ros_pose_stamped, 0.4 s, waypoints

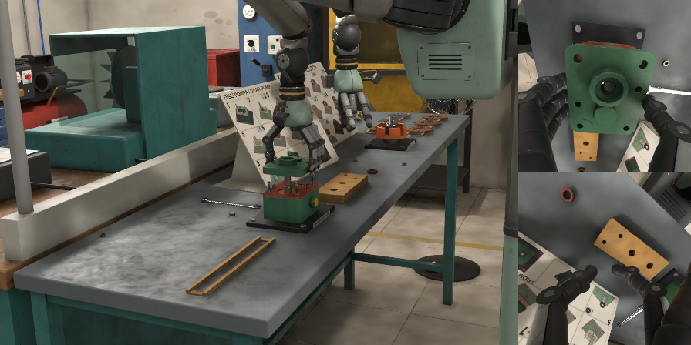R 406 -382 171, 0 0 -100, -64 77 1, 17, tips 0 -19 145, 23 102 129, 0 16 147, -23 102 130. L 427 -51 138, 2 2 -100, 100 2 2, 92, tips 0 58 145, 23 -52 147, 0 -52 147, -23 -52 147. Base. Camera -183 1358 511, 43 -87 -25, -90 -44 -4
right_pose: {position: {x: 0.4064, y: -0.3815, z: 0.1706}, orientation: {x: 0.339, y: -0.941, z: -0.003, w: 0.001}}
right_gripper: {position: 0.0175}
right_thumb: {thumb_x: 0.0000, thumb_y: -0.0187, thumb_z: 0.1451}
right_index: {index_x: 0.0230, index_y: 0.1023, index_z: 0.1293}
right_middle: {middle_x: 0.0000, middle_y: 0.0165, middle_z: 0.1468}
right_ring: {ring_x: -0.0230, ring_y: 0.1023, ring_z: 0.1295}
left_pose: {position: {x: 0.4272, y: -0.0506, z: 0.1382}, orientation: {x: 0.701, y: 0.713, z: 0.013, w: 0.000}}
left_gripper: {position: 0.0919}
left_thumb: {thumb_x: 0.0000, thumb_y: 0.0576, thumb_z: 0.1450}
left_index: {index_x: 0.0230, index_y: -0.0517, index_z: 0.1468}
left_middle: {middle_x: 0.0000, middle_y: -0.0520, middle_z: 0.1467}
left_ring: {ring_x: -0.0230, ring_y: -0.0522, ring_z: 0.1467}
base: {forward: 0.0000, left: 0.0000, turn_left: 0.000}

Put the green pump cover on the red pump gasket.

right_pose: {position: {x: 0.4059, y: -0.3815, z: 0.1709}, orientation: {x: 0.339, y: -0.941, z: -0.003, w: 0.001}}
right_gripper: {position: 0.0180}
right_thumb: {thumb_x: 0.0000, thumb_y: -0.0192, thumb_z: 0.1451}
right_index: {index_x: 0.0230, index_y: 0.1024, index_z: 0.1292}
right_middle: {middle_x: 0.0000, middle_y: 0.0173, middle_z: 0.1468}
right_ring: {ring_x: -0.0230, ring_y: 0.1016, ring_z: 0.1297}
left_pose: {position: {x: 0.4266, y: -0.0509, z: 0.1312}, orientation: {x: 0.700, y: 0.714, z: 0.014, w: 0.001}}
left_gripper: {position: 0.0769}
left_thumb: {thumb_x: 0.0000, thumb_y: 0.0246, thumb_z: 0.1430}
left_index: {index_x: 0.0230, index_y: -0.0339, index_z: 0.1465}
left_middle: {middle_x: 0.0000, middle_y: -0.0344, middle_z: 0.1464}
left_ring: {ring_x: -0.0230, ring_y: -0.0334, ring_z: 0.1465}
base: {forward: 0.0000, left: 0.0001, turn_left: 0.000}
